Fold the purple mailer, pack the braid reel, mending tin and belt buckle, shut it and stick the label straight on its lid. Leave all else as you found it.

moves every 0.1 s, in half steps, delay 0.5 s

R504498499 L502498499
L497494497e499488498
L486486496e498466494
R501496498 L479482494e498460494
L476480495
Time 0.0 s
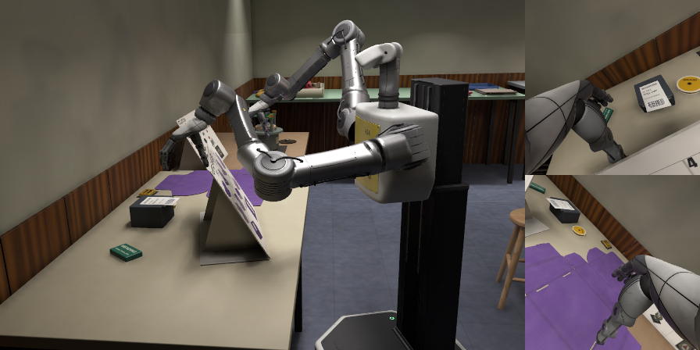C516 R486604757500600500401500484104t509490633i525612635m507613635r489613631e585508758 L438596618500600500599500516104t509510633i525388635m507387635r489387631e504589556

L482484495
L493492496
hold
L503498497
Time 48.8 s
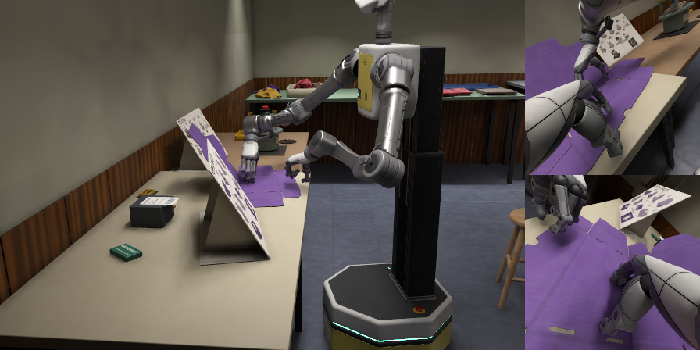C516 R485648758499600499484499401075t511504633i525596635m507595634r489598631e540595852 L530647737497597525584516449021t515476623i517423624m506453580r489456572e592609633

L497500503
Rt500502500
Rm499504501
R503522503t500502500
L500500500
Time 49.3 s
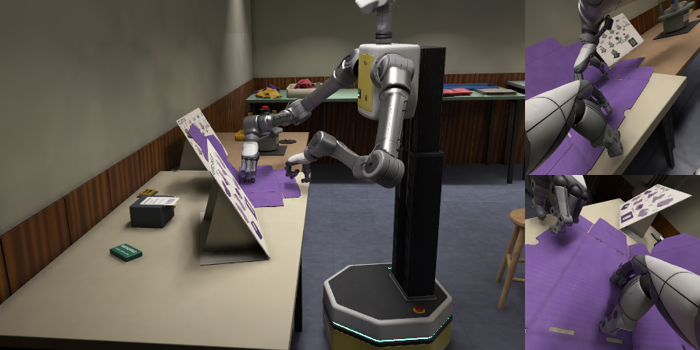C516 R485648758499600499484499401075t511504634i525596636m507595635r489598631e540595852 L530647737497597525584516449021t515476623i517423624m506453580r489456572e592609633

Rt500503500m499505501 L499506498
L496516495
Ri500501499 L496522495
Ri500501499 L495522497
L494514500
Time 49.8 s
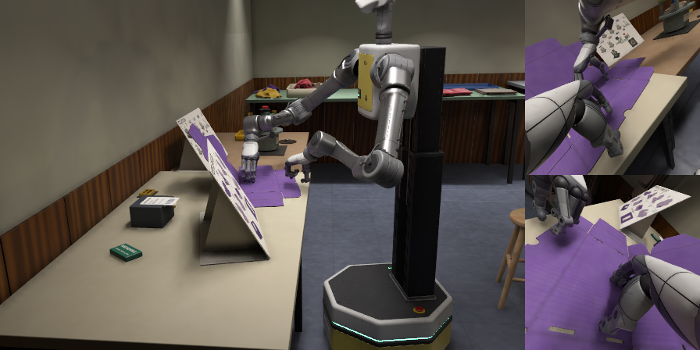C516 R485648758499600499484499401075t511505634i525596636m507596635r489598631e540595852 L530647737497597525584516449021t515476623i517423624m506453580r489456572e592609633

Ri500501500m499505502 L490506501
Rm499506502 L487504500
L485504498
hold
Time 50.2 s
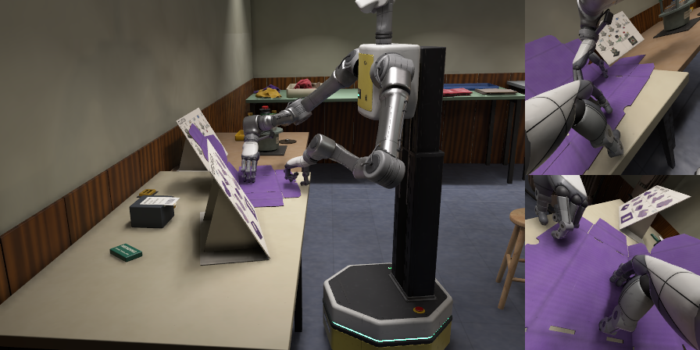C516 R485648758499600499484499401075t511505634i525597635m507596635r489598631e540595852 L529651736497597525584516449021t515476622i517423624m506453580r489456572e593609633

Rt500503501
Ri500499500m499506502
Lt500499501
Rm499507502 Lt500498501
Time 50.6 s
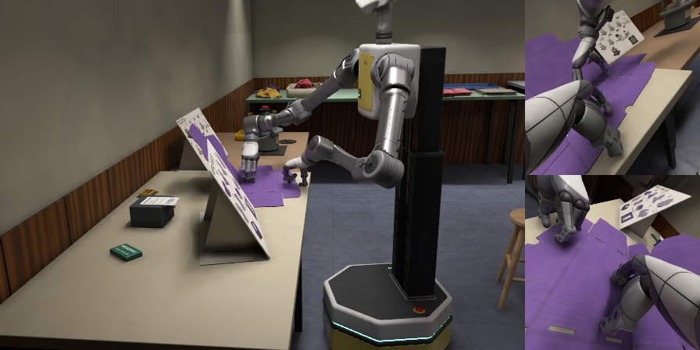C516 R485648758499600499484499401076t511505634i525597635m507596635r489598631e540595852 L527651736497597525584516449022t515476622i517423624m506453580r489456572e592609633

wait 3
L496502499
L496498499t500498501
Rt501503500m499508502 L495492497
L495488497t501497500
L498482499t501496499
L498478501
